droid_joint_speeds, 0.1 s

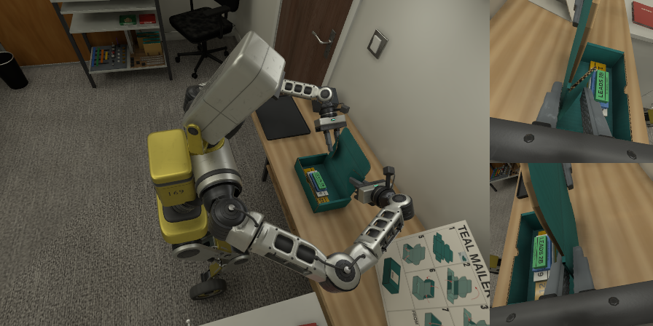R joints 81 42 -80 71 133 -69 -72, 544 -122 142, 0 82 -57, 100 0 0, 7. L joints 75 32 -70 74 120 -64 -60, 542 32 142, 0 -82 -57, -100 0 0, 25. Torso joints 369. Base. Camera -23 -491 919, 21 55 -81, 96 -27 7

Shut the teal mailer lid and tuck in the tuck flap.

[0.32, -0.04, -0.47, -0.11, 0.37, 0.08, -0.15, 1.00, 0.17, -0.03, -0.20, -0.12, 0.20, 0.02, -0.08, 0.84, -0.025, 0.000, 0.000, 0.00]
